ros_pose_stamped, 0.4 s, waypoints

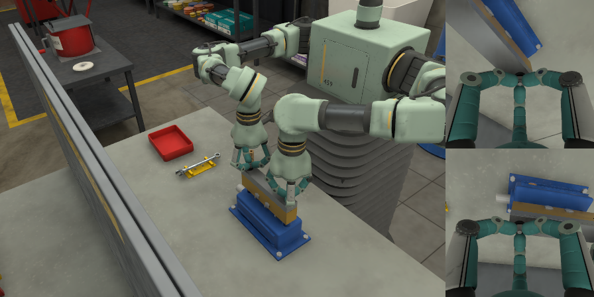R 468 34 164, 0 0 -100, 36 93 0, 9, tips 0 -13 132, 10 6 132, -10 6 132. L 468 185 164, 0 -1 -100, -99 15 0, 8, tips 0 12 132, 10 -6 132, -11 -6 132. Base. Camera 893 621 777, -40 -69 -60, -83 55 -7
right_pose: {position: {x: 0.4683, y: 0.0340, z: 0.1638}, orientation: {x: 0.183, y: 0.983, z: -0.001, w: 0.000}}
right_gripper: {position: 0.0086}
right_thumb: {thumb_x: 0.0000, thumb_y: -0.0131, thumb_z: 0.1317}
right_index: {index_x: 0.0102, index_y: 0.0062, index_z: 0.1325}
right_middle: {middle_x: -0.0102, middle_y: 0.0061, middle_z: 0.1324}
left_pose: {position: {x: 0.4678, y: 0.1851, z: 0.1643}, orientation: {x: 0.652, y: -0.758, z: 0.003, w: 0.001}}
left_gripper: {position: 0.0081}
left_thumb: {thumb_x: 0.0000, thumb_y: 0.0122, thumb_z: 0.1319}
left_index: {index_x: 0.0095, index_y: -0.0061, index_z: 0.1323}
left_middle: {middle_x: -0.0109, middle_y: -0.0064, middle_z: 0.1323}
base: {forward: 0.0000, left: 0.0000, turn_left: 0.000}

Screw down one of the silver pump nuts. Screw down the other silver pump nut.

right_pose: {position: {x: 0.4683, y: 0.0336, z: 0.1634}, orientation: {x: 0.182, y: 0.983, z: -0.001, w: 0.000}}
right_gripper: {position: 0.0185}
right_thumb: {thumb_x: 0.0000, thumb_y: -0.0171, thumb_z: 0.1317}
right_index: {index_x: 0.0153, index_y: 0.0089, index_z: 0.1324}
right_middle: {middle_x: -0.0151, middle_y: 0.0088, middle_z: 0.1322}
left_pose: {position: {x: 0.4672, y: 0.1844, z: 0.1628}, orientation: {x: 0.654, y: -0.756, z: 0.002, w: 0.001}}
left_gripper: {position: 0.0189}
left_thumb: {thumb_x: 0.0000, thumb_y: 0.0172, thumb_z: 0.1319}
left_index: {index_x: 0.0145, index_y: -0.0081, index_z: 0.1323}
left_middle: {middle_x: -0.0149, middle_y: -0.0084, middle_z: 0.1323}
base: {forward: 0.0001, left: 0.0000, turn_left: 0.000}
